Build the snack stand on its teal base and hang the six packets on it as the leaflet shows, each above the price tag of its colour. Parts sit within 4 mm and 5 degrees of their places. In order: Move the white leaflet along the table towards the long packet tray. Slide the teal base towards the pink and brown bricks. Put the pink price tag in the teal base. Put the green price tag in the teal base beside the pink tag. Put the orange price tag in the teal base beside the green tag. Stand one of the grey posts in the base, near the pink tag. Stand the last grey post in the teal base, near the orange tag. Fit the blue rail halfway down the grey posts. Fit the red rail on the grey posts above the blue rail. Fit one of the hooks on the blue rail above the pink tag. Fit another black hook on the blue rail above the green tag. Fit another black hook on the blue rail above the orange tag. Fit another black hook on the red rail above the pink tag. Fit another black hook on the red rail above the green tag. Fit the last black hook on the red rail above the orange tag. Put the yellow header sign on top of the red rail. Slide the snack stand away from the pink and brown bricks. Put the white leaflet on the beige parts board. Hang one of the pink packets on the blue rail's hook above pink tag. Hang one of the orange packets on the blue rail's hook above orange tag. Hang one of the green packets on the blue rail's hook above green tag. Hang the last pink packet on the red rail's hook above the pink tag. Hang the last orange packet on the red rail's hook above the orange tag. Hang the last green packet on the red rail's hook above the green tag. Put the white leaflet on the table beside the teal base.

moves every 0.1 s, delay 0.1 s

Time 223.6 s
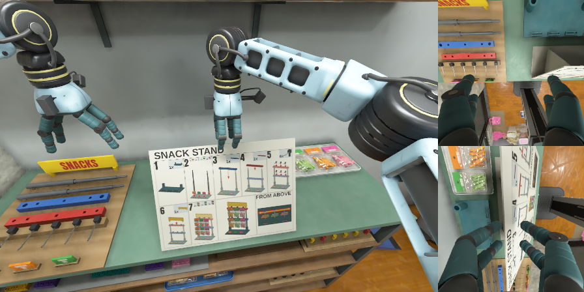C538 R508570346501600495515495401030t519477631i519523631m481523631r481477631e566530301 L426560330500600500599500512112t519566631i519434631m481434631r481566631e399519260 E493538

Ri500485495m500485495r500486500
Ri500485494m500485494r500488499
Ri500486493m500486493
Ri500486492m500486492
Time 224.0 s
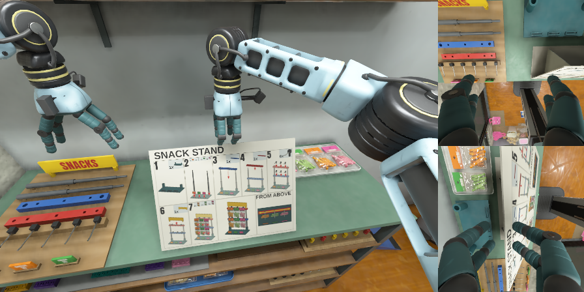C538 R508570346501600495515495401035t519458631i519508627m481508627r481463632e566530301 L426561330500600500599500512112t519566631i519434631m481434631r481566631e399519260 E493538

Ri500487492m500487492
Ri500490493m500490493
Ri500493493m500493493
hold
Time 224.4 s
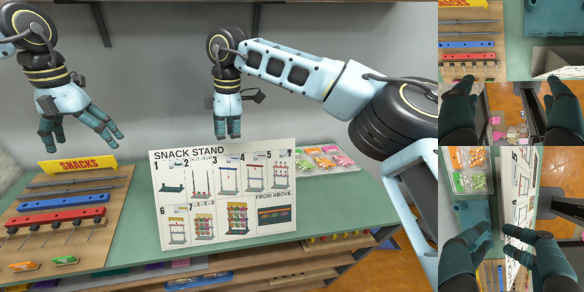C538 R508570346501600495515495401020t519457631i519493619m481493619r481458631e566530301 L426561330500600500599500512112t519566631i519434631m481434631r481566631e399519260 E493538

hold
hold
hold
Rm500499500
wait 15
R501507494
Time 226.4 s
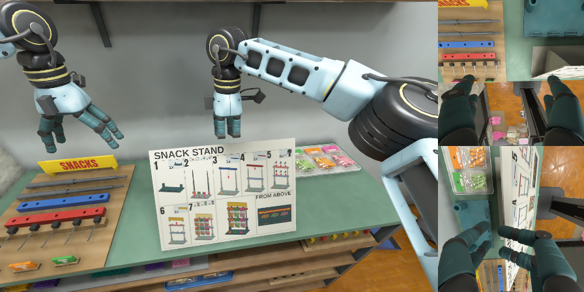C538 R508570346501600495515495401016t519457631i519490614m481489614r481457631e566530301 L426561330500600500599500512112t519566631i519434631m481434631r481566631e399519260 E493538

R501515490
R502521487501500501500
R502521488
R501518492
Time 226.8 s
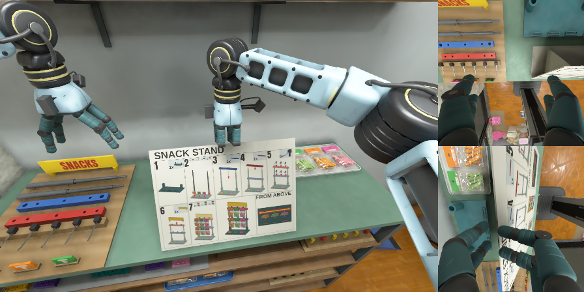C538 R508575343501600496515496401016t519457631i519490614m481489614r481457631e569532301 L426561330500600500599500512112t519566631i519434631m481434631r481566631e399519260 E493538

R501514498e501503501
R500508501
hold
hold
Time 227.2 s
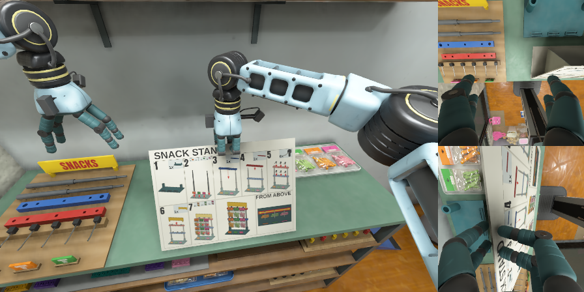C538 R508580342500600496515496401016t519457631i519490614m481489614r481457631e572533302 L426561330500600500599500512112t519566631i519434631m481434631r481566631e399519260 E493538

hold
Rt500507500i500498498m500499498r500508500
Rt500522500r500513500
Rr500511501
Rt500519499r500510501
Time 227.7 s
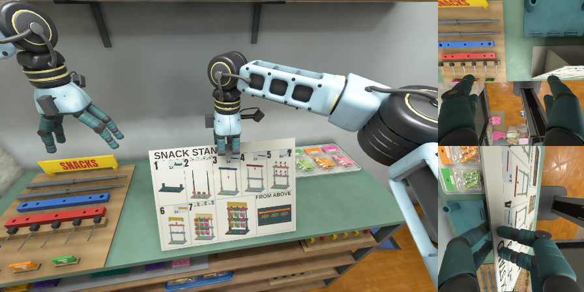C538 R508580342500600496515496401003t519470632i519488613m481488613r481465631e571533302 L426561330500600500599500512112t519566631i519434631m481434631r481566631e399519260 E493538

Rr500510501
Rt500510499r500510500
Rt500513498r500511500
Rt500516497i500498499m500499499r500511499
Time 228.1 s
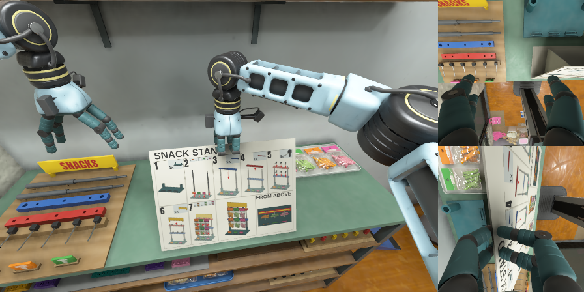C538 R508580342500600496515496401000t519480632i519489613m481489613r481476632e571533301 L426561330500600500599500512112t519566631i519434631m481434631r481566631e399519259 E493538

R501500498t500518495i500497498m500497498r500510499
Rt500518493i500494497m500495497r500511498
Rt500518492i500492496m500493496r500512498
Rt500517491m500492495
hold
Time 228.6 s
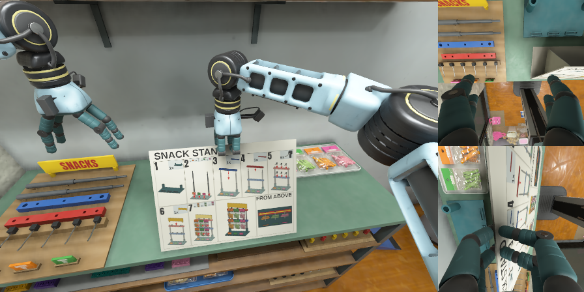C538 R508580342500600496515496401000t519482632i519490614m481490614r481481633e571533301 L426561330500600500599500512112t519566631i519434631m481434631r481566631e399519260 E493538

R501500499
R501495499
R501490499
R501486499
R501486499
R500490498
